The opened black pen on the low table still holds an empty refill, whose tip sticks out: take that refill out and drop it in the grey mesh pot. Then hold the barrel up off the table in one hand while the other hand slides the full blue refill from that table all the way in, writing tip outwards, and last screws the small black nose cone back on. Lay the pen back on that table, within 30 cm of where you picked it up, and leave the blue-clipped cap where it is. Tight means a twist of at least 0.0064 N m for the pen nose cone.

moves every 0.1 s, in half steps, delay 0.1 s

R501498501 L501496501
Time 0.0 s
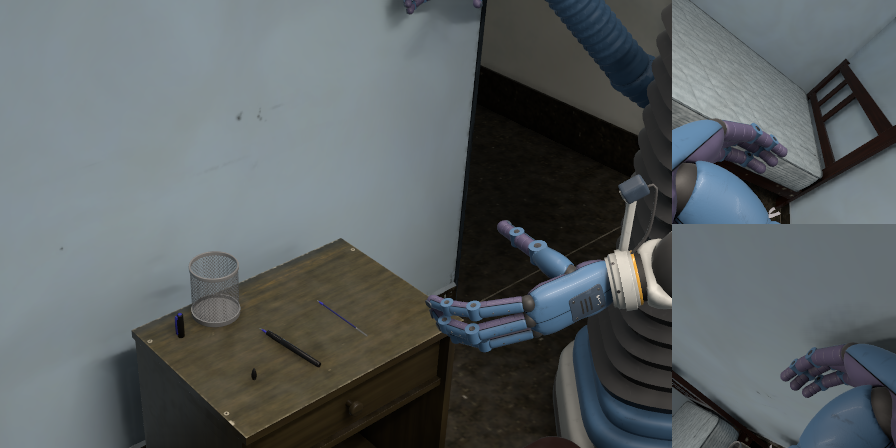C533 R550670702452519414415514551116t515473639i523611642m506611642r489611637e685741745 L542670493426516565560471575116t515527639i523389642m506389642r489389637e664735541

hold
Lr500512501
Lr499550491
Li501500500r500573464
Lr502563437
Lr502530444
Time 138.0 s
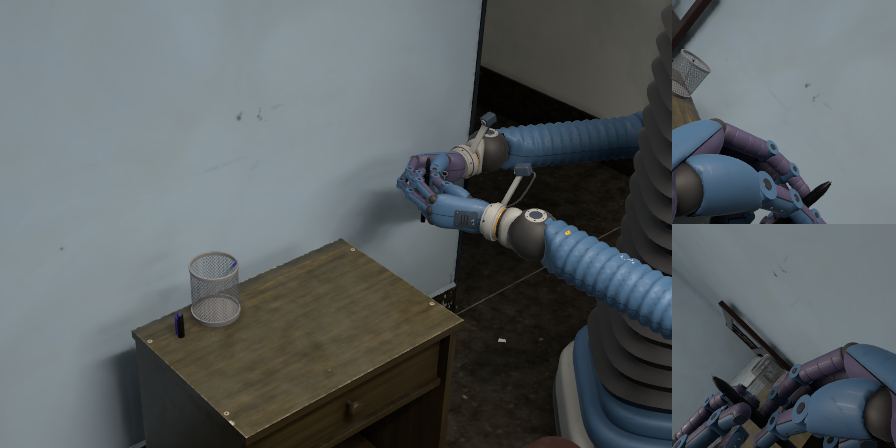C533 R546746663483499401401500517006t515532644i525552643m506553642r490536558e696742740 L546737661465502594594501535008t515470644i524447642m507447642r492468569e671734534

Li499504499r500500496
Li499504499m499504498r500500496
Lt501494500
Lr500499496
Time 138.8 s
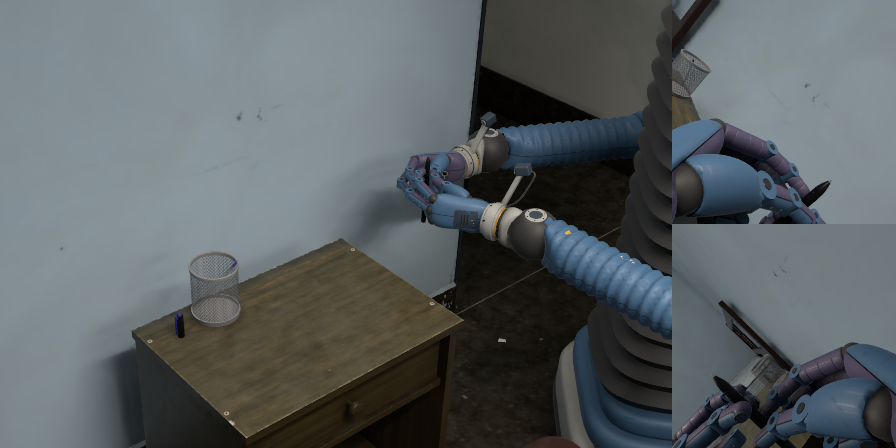C533 R546746663483499401401500517006t515532645i525552643m506553642r490536558e696742740 L546737661465502594594501535007t515469644i524448643m506447642r492467562e671734534

hold
Lr500499499
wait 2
Rt501507499i499496498m500496498
Rt500501500i500500501m500499500
Rt500499500i500501500m500501500
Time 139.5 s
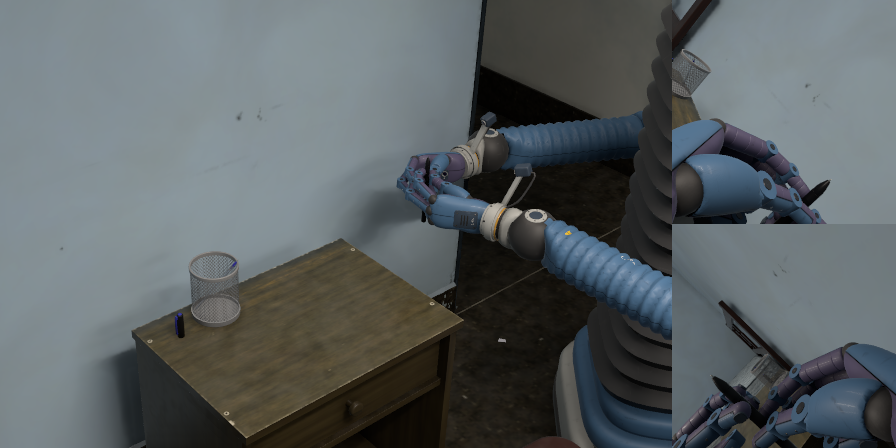C533 R546746663483499401401500517007t515531644i525553643m506553642r490536558e696742740 L546737661465502594594501535007t515470644i524448643m506447642r491465559e672734534

Ri500501500
Rt500500501i500501499m500501499
Rt500500501i500502500m500501500
Rt500495501i500505500m500505500r500500501
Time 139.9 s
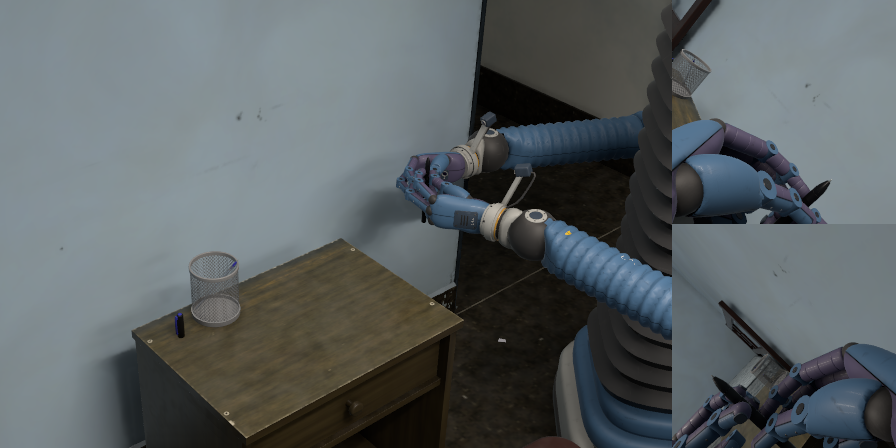C533 R546746663483499401401500517010t515529645i525554643m506554642r490536558e696742740 L546737661465502594594501535007t515470644i524448643m506447642r491465559e672734534

Rt500491500i499507500m500507500r500498505
Rt500492499r501496508
Rt500496499i499503499r501496508
Rt500500499r501499506
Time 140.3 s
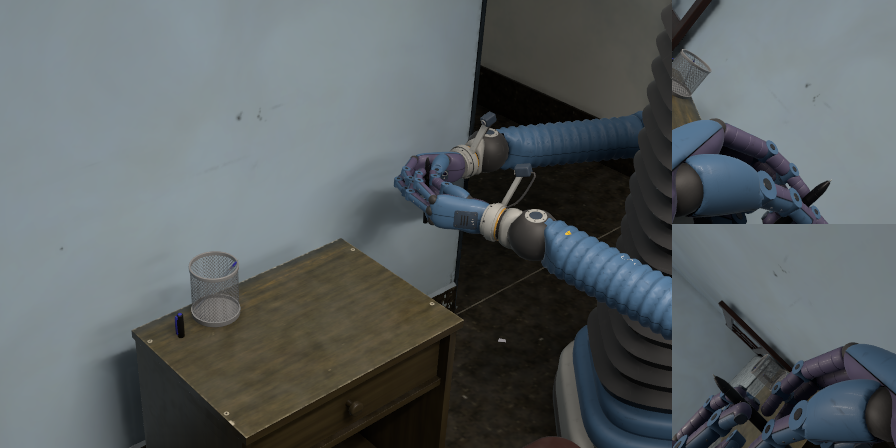C533 R545746663483499401401500517025t515521645i524561643m506561642r491533564e696742740 L546737661465502594594501535007t515470644i524448643m506447642r491465559e672734534

Rr500500504
Rr500500503 Li499504498m500502499
hold
hold
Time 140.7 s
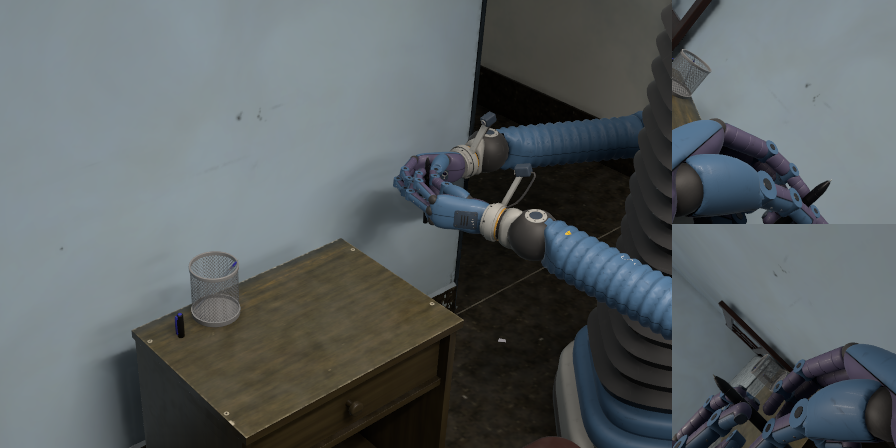C533 R546746663483499401401500517024t515522644i524561642m506561642r491532570e696742740 L546737661465502594594501535007t515470644i524448642m506447642r491465559e672734534

L498494487e511502502
L495490473e518500498
L493488458497500500500e509490478
L487488449493500499500e486474451
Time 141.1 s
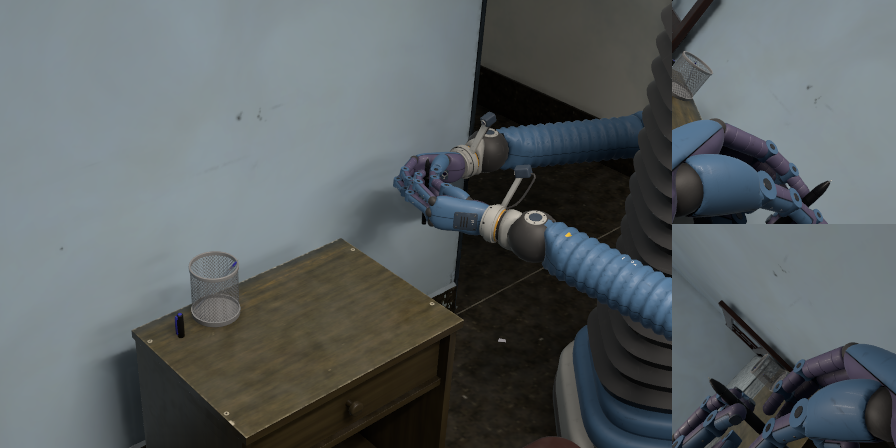C533 R546746663483499401401500517024t515522644i524561642m506561642r491532570e696742740 L545736657465502594594501535007t515470644i524448642m506447642r491465559e674733532

L479492453484500493500e433446410
L473498458473500488500e393424392
L472506468464500486500e384418402
L472512477461500486500
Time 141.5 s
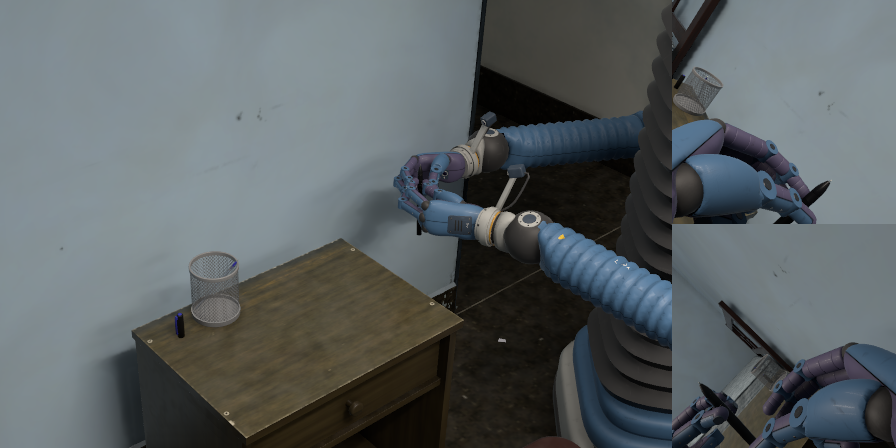C533 R545746663483499401401500517024t515522644i524561642m506561642r491532570e696742740 L540737648466517592594501535007t515470644i524448642m506447642r491465559e657720513

L473510483461500486500
L473510483461500486500
L471510484461502486500t500493499
L473510485461502486500
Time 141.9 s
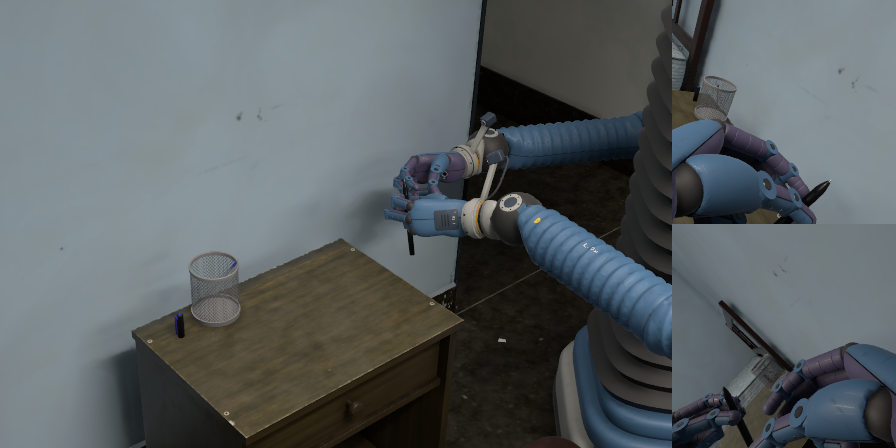C533 R545746663483499401401500517024t515522644i524561642m506561642r491532570e696742740 L535741644468541585594500535007t515470644i524448642m506447642r491465559e640708505

L473510485461502486500e413442493
L473510485461500486500e419450501
L470510485461500486500e425458510
L470512488461500486500e431468518
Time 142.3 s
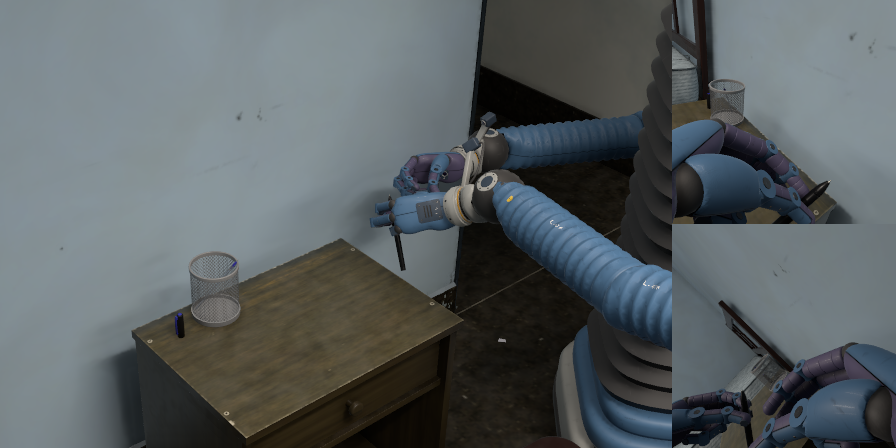C533 R545746663483499401401500517024t515522644i524561642m506561642r491532570e696742740 L529745640473565571594500535007t515469644i524448642m506447642r491465559e623696503

L470510488461500486500e433472525
L470512488461500486500e437476529
L470512488461500486500
L470514488461500486500
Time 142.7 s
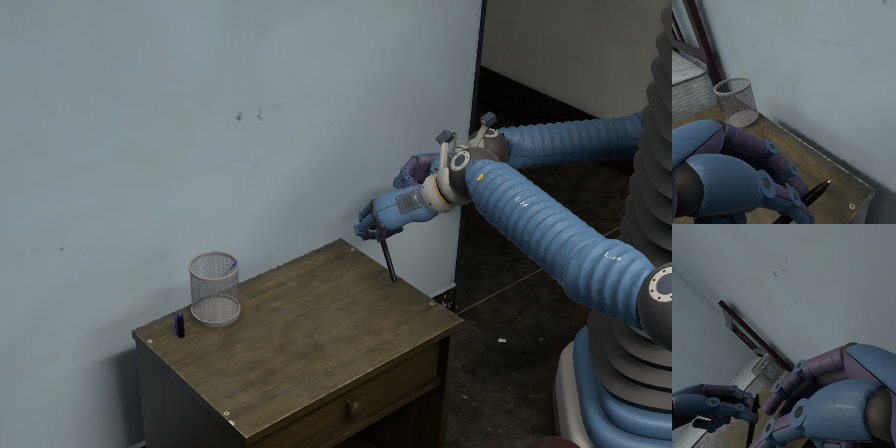C533 R545746663483499401401500517024t515522644i524561642m506561642r491532570e696742740 L523750635482586548594500535007t515469644i524448642m506446642r491465559e607689509

L471514490461500486500
L471514490461500486500
L473512491466500487500e446486546
L474516492469500490500
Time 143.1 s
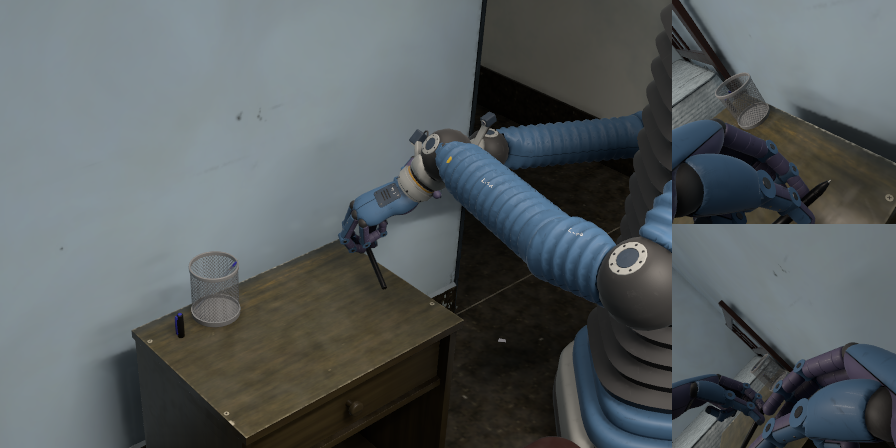C533 R545746663483499401401500517024t515522644i524561642m506561642r491532570e696742740 L517755632492597523594500535007t515469644i524448642m506446642r491465559e596687518

L480524492473500491500
L486532495480500492500
L490534496487500496500
L496534499493500499500
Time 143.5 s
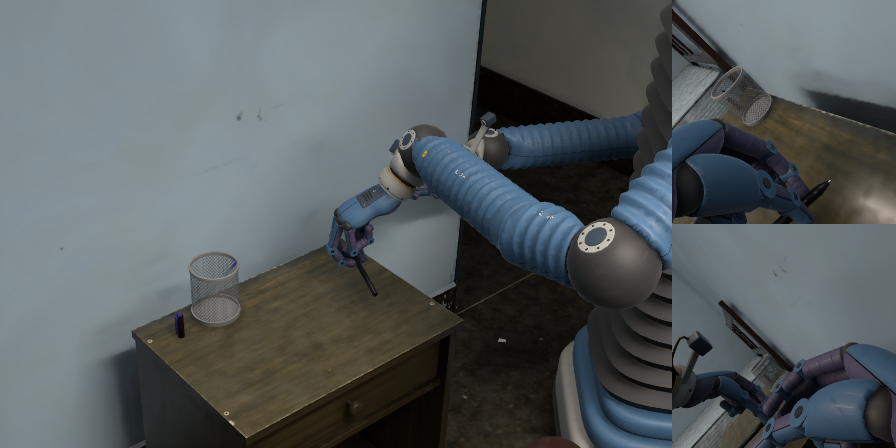C533 R545746663483499401401500517024t515522644i524561642m506561642r491532570e696742741 L513760629498600508594500535007t515469644i524448642m506446642r491465559e591687523

L500528500e499508513
L501522501
L501514501
L501514501
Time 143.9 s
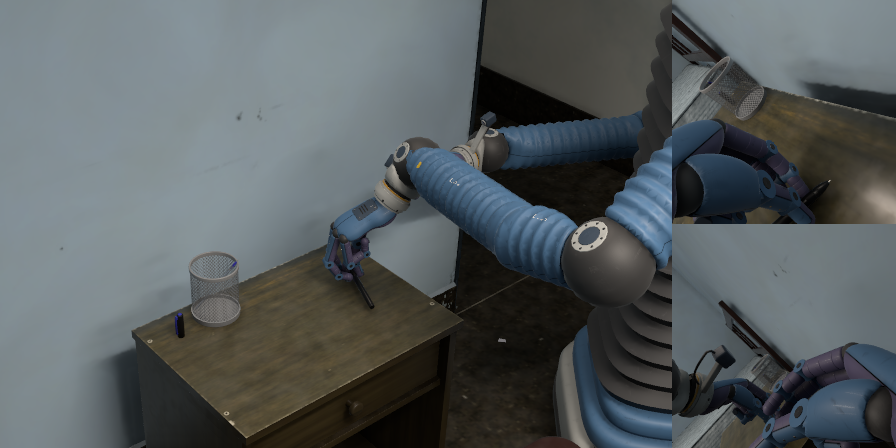C533 R545746663483499401401500517024t515522644i524561642m506561642r491532570e696742740 L513767629498600505594500535007t515469644i524448642m506446642r491465559e591689526

L500506500
hold
hold
Lt501496500i499503499
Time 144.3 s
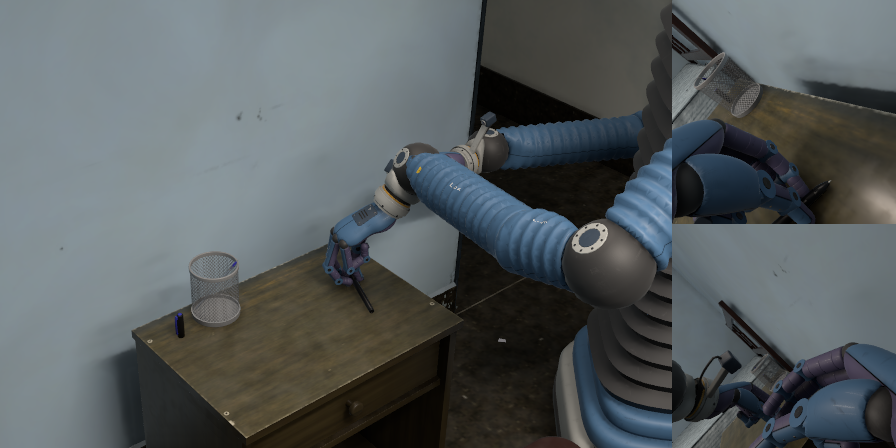C533 R546746663483499401401500517024t515522644i524561642m506561642r491532570e696742740 L513769629498600505594500535007t515469644i524448642m506446642r491465559e591689526

Lt500499500i500501500m500501500
Lt500501500i500499500m500499500
hold
Lt500501500i500499500m500499500
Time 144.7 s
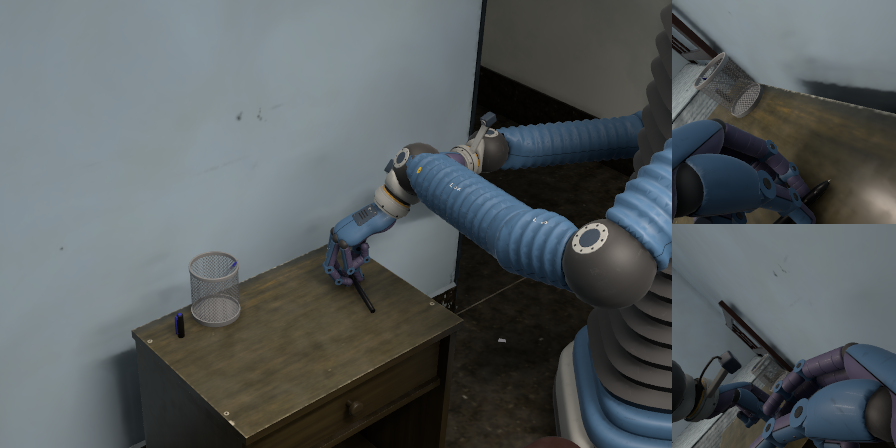C533 R546746663483499401401500517024t515522644i524561642m506561642r491532570e696742740 L513769629498600505594500535009t515470644i524446643m506445642r491465559e591689526

Lt500502500i500499500m500499500
Lt500504501i500497500m500496500
Lt500509500i500494499m500493499r500501503
Lt500509500r500502506
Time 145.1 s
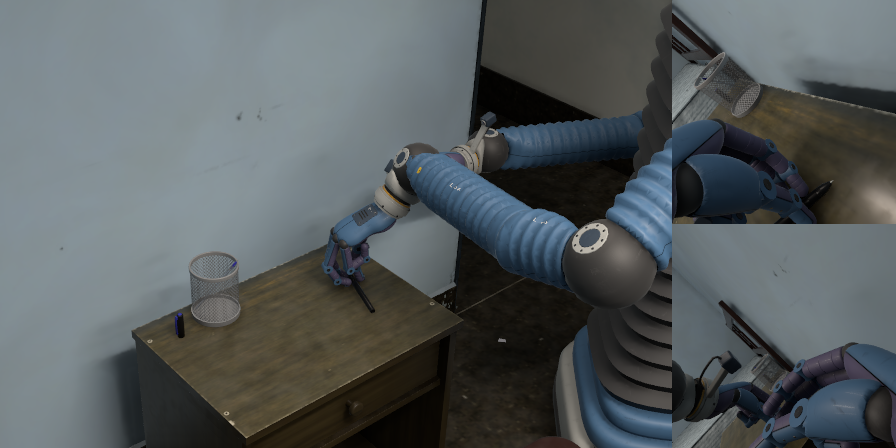C533 R546746663483499401401500517024t515522644i524561642m506561642r491532570e696742740 L513769629498600505594500535015t515472645i524443642m506442642r491466560e591689526

Lt500508500i500497500m500498500r500502507
Lt500505500r500501507
Lr500501505
Lm500501500
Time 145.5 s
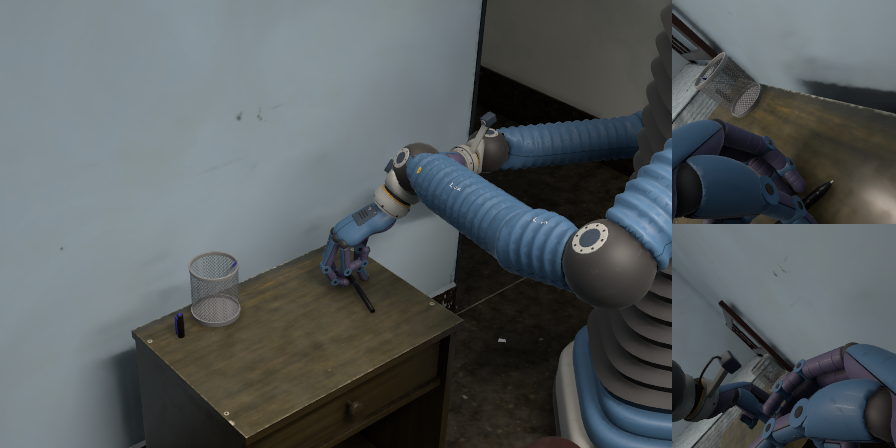C533 R546746663483499401401500517024t515522644i524561642m506561642r491532570e696742740 L513769629498600505594500535025t515480644i524440642m506439642r491468569e591689526

Lt500501500
hold
Lt500499500r500500501
L501490501
L501478501
L503462500t500499500
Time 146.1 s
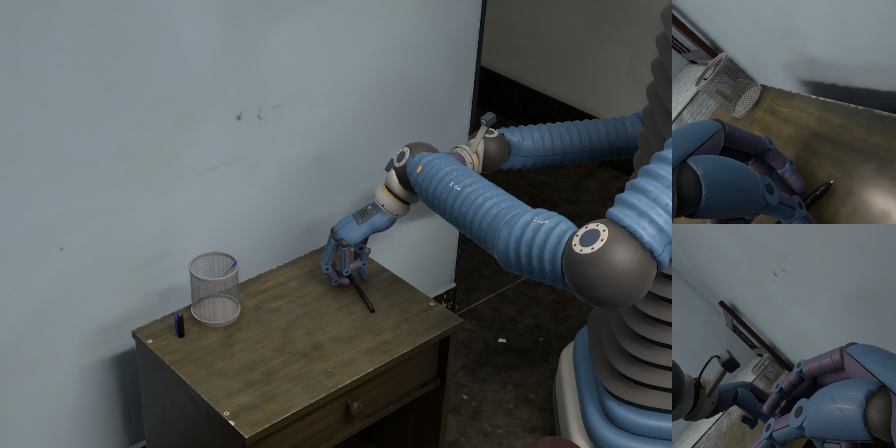C533 R545746663483499401401500517024t515522644i524561642m506561642r491532570e696742740 L513767629498600505594500535024t515479644i524440642m506440642r491468571e591689526

L503448500t500498500e491482489
L513434498502500507500e498478479
L528422493503500514500e510480466
L543418489505500521500e524484454
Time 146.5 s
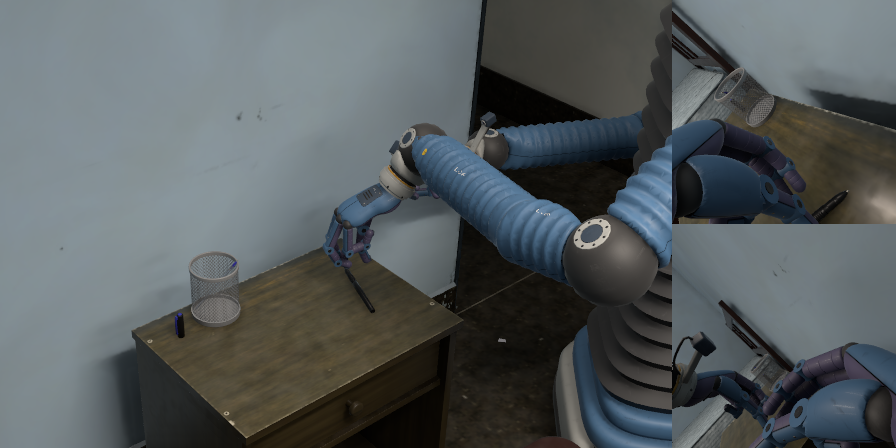C533 R545746663483499401401500517024t515522644i524561642m506561642r491532570e696742740 L515755628493600506594504535022t515477644i524440642m506440642r491468571e592685521

L552420488507500528500e529488451
L551430490505500527500e530490457
L541446492505500521500e524494468
L525464496503500514500
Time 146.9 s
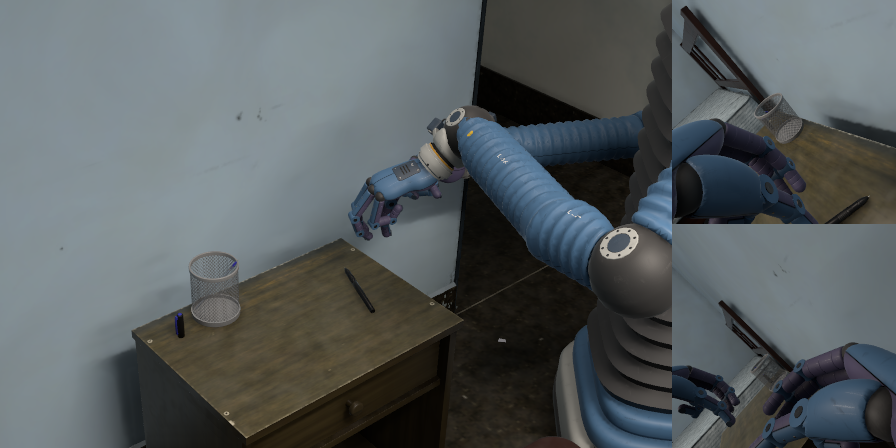C533 R546746663483499401401500517024t515522644i524561642m506561642r491532570e696742740 L524740626476596510592519535022t515477644i524440642m506440642r491468571e597682512

L513484498
hold
hold
hold
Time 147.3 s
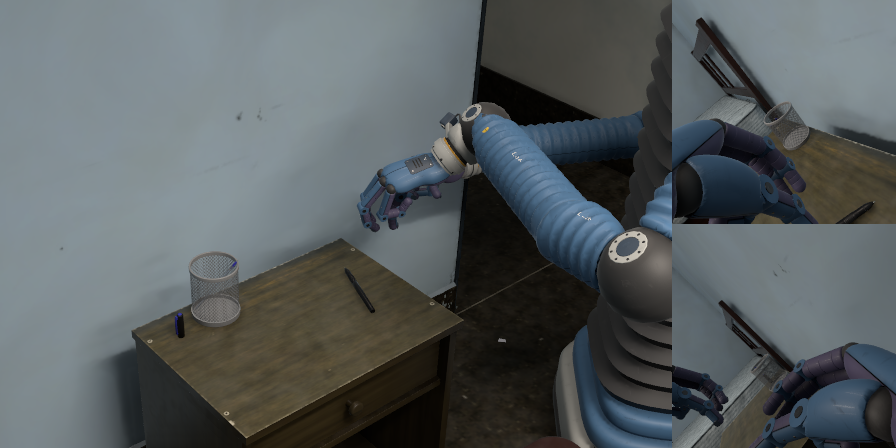C533 R545746663483499401401500517024t515522644i524561642m506561642r491532570e696742740 L525739626473596511591522535022t515477644i524440642m506440642r491468571e598682511

hold
hold
hold
hold
